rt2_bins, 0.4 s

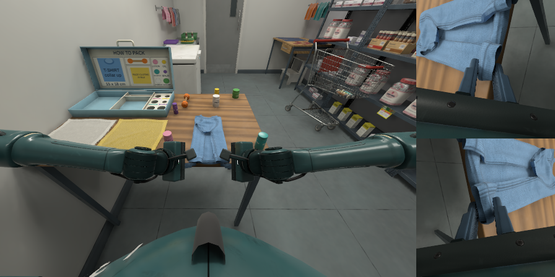R 428 -57 24, 59 44 -67, 75 1 67, 23. L 430 58 24, 60 -45 -66, -74 0 -67, 23. Base. Head 0 42. Camera 113 0 409, 74 0 -67, 0 -100 0

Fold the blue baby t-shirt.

0 123 128 125 128 128 128 230 122 128 125 128 128 128 231 128 128 128 128 128
